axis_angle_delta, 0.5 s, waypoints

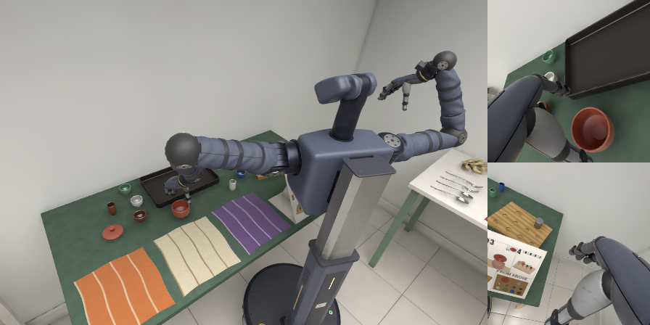R 260 -361 1323, -6 13 -99, 97 25 -3, 96, tips 15 -12 123, 21 106 124, 4 106 125, -13 107 122, -28 104 102. L 267 547 916, 0 1 -100, -72 -70 -1, 96, tips 15 12 123, 23 -102 126, 7 -106 126, -10 -41 65, -21 -39 59. Base. Camera -630 533 1760, 77 -23 -59, -24 -97 7

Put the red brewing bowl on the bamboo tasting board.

right position: 0.0 -0.1 0.0; thumb: 0.0 0.0 0.0; index: 0.0 0.0 0.0
left position: -0.1 0.0 -0.5; rotation: 0.84 0.54 0.07 0.2; index: 0.0 -0.4 -0.2; middle: 0.0 0.0 0.0; ring: 0.0 0.0 0.0; little: 0.0 0.0 0.0
base: 0.0 0.0 0.0
